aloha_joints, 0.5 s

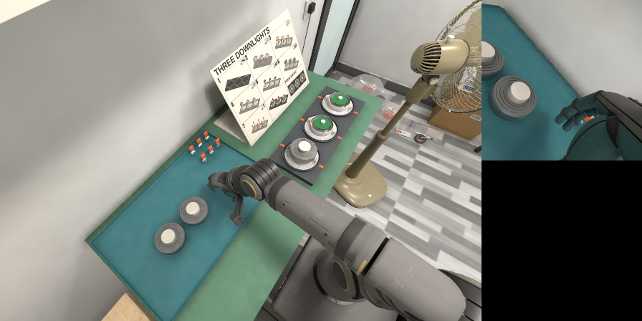R joints 42 -21 39 122 23 39 -15, 434 41 116, -1 0 -100, 100 3 -1, 51, tips 13 8 104, 20 71 106, 5 71 105. Torso joints 479. Base. Camera 234 185 688, 34 -38 -86, -80 -60 -5
[0.739, -0.366, 0.689, 2.131, 0.402, 0.680, -0.269, 0.63, 0.013, 0.008, 0.104, 0.020, 0.071, 0.106, 0.005, 0.071, 0.105, 0.479, 0.000, 0.000, 0.000]

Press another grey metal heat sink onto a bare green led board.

[0.684, 0.130, 1.119, 1.816, -0.273, 0.643, 0.246, 0.63, 0.013, 0.007, 0.104, 0.020, 0.071, 0.106, 0.005, 0.072, 0.105, 0.479, 0.000, 0.000, 0.000]
